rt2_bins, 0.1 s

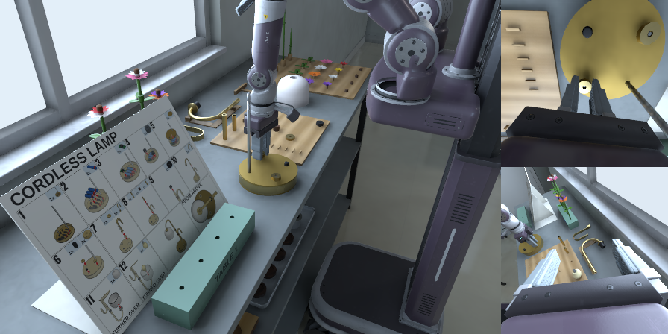R 606 -145 1122, 30 82 -49, 94 -34 -1, 94. L 383 245 850, 0 0 -100, 15 99 0, 22. Base. Camera -8 1106 1421, 37 -75 -55, -90 -44 0

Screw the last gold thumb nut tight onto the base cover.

0 128 128 128 128 128 128 0 128 128 128 128 128 88 209 128 128 128
